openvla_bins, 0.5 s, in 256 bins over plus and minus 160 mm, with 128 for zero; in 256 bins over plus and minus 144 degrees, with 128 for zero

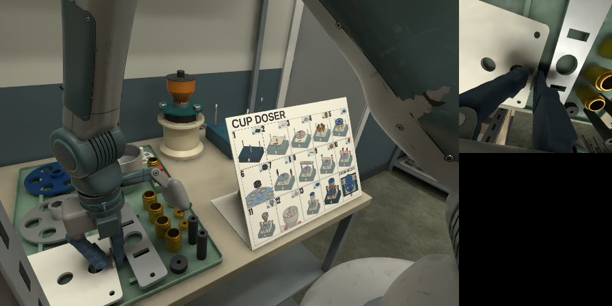R -225 202 511, -8 86 50, 86 -20 48, 14. Base. Camera 483, 8 -86 -50

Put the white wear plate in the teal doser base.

127 131 130 128 128 128 0 128 128 128
